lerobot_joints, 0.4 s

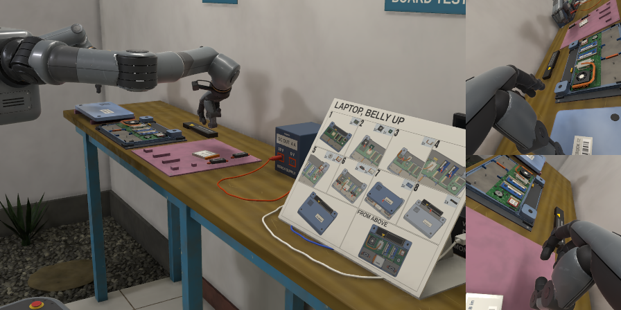R joints 51 78 -50 95 117 -60 -49, 590 -280 74, 1 6 -100, 38 92 6, 14, tips 17 24 108, 26 67 109, 6 44 75, -13 40 66. L joints 30 70 -14 91 115 -71 -53, 590 319 123, 11 -24 -97, -38 89 -26, 96, tips 17 13 122, 29 -106 123, 6 -107 125, -18 -107 121. Torso joints 567. Base. Camera -518 -1682 490, 63 73 -27, 76 -65 0
{"right_j1.pos": 51.1, "right_j2.pos": 77.8, "right_j3.pos": -49.6, "right_j4.pos": 94.9, "right_j5.pos": 117.1, "right_j6.pos": -59.6, "right_j7.pos": -48.5, "right_grip.pos": 15, "right_thumb_x.pos": 17.3, "right_thumb_y.pos": 24.5, "right_thumb_z.pos": 107.6, "right_index_x.pos": 25.8, "right_index_y.pos": 66.6, "right_index_z.pos": 108.6, "right_middle_x.pos": 5.6, "right_middle_y.pos": 43.9, "right_middle_z.pos": 75.1, "right_ring_x.pos": -13.1, "right_ring_y.pos": 40.4, "right_ring_z.pos": 66.2, "left_j1.pos": 30.0, "left_j2.pos": 70.5, "left_j3.pos": -14.4, "left_j4.pos": 91.2, "left_j5.pos": 115.3, "left_j6.pos": -71.4, "left_j7.pos": -53.1, "left_grip.pos": 100, "left_thumb_x.pos": 16.9, "left_thumb_y.pos": 12.7, "left_thumb_z.pos": 122.0, "left_index_x.pos": 29.1, "left_index_y.pos": -106.0, "left_index_z.pos": 123.5, "left_middle_x.pos": 5.6, "left_middle_y.pos": -106.9, "left_middle_z.pos": 124.6, "left_ring_x.pos": -18.0, "left_ring_y.pos": -107.0, "left_ring_z.pos": 121.0, "t1.pos": 567.3, "forward.pos": 0.0, "left.pos": 0.0, "turn_left.pos": 0.0}

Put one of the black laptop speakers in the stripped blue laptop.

{"right_j1.pos": 50.7, "right_j2.pos": 76.1, "right_j3.pos": -46.9, "right_j4.pos": 78.9, "right_j5.pos": 119.0, "right_j6.pos": -70.3, "right_j7.pos": -60.8, "right_grip.pos": 15, "right_thumb_x.pos": 17.2, "right_thumb_y.pos": 24.4, "right_thumb_z.pos": 107.7, "right_index_x.pos": 25.8, "right_index_y.pos": 67.5, "right_index_z.pos": 109.3, "right_middle_x.pos": 5.6, "right_middle_y.pos": 43.9, "right_middle_z.pos": 75.4, "right_ring_x.pos": -13.1, "right_ring_y.pos": 40.3, "right_ring_z.pos": 67.2, "left_j1.pos": 30.1, "left_j2.pos": 70.5, "left_j3.pos": -14.4, "left_j4.pos": 91.1, "left_j5.pos": 115.3, "left_j6.pos": -71.4, "left_j7.pos": -53.1, "left_grip.pos": 100, "left_thumb_x.pos": 16.9, "left_thumb_y.pos": 12.7, "left_thumb_z.pos": 122.0, "left_index_x.pos": 29.1, "left_index_y.pos": -106.0, "left_index_z.pos": 123.5, "left_middle_x.pos": 5.6, "left_middle_y.pos": -106.9, "left_middle_z.pos": 124.6, "left_ring_x.pos": -18.0, "left_ring_y.pos": -107.0, "left_ring_z.pos": 121.0, "t1.pos": 567.7, "forward.pos": 0.0, "left.pos": 0.0, "turn_left.pos": 0.0}
